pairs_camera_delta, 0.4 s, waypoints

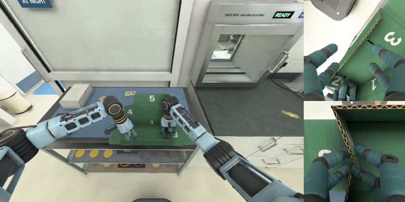R 94 201 684, 1 86 52, -100 0 1, 0, tips 18 -6 129, 19 7 130, -19 -1 126, -19 -13 127. L -106 187 588, 25 76 60, -50 -43 75, 54, tips 19 35 132, 19 -35 131, -19 -35 131, -19 34 131. Base. Head 0 45. Camera 1528, 0 -71 -70

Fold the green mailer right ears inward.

R: position x=-1 y=+8 z=+10 rotation rx=-2.2 ry=-0.4 rz=+0.4 grip=+1 thumb thumb_x=+1 thumb_y=+21 thumb_z=-13 index index_x=+0 index_y=-31 index_z=-22 middle middle_x=+0 middle_y=-24 middle_z=-18 ring ring_x=+0 ring_y=+28 ring_z=-14 | L: position x=-51 y=-20 z=+20 rotation rx=-4.8 ry=-17.0 rz=-33.2 grip=-16 thumb thumb_x=+0 thumb_y=-10 thumb_z=+0 index index_x=+0 index_y=+8 index_z=+0 middle middle_x=+0 middle_y=+8 middle_z=+0 ring ring_x=+0 ring_y=-8 ring_z=+0 | base forward=+0 left=+0 turn_left=+0.0 | head pan=+0.0 tilt=-0.1
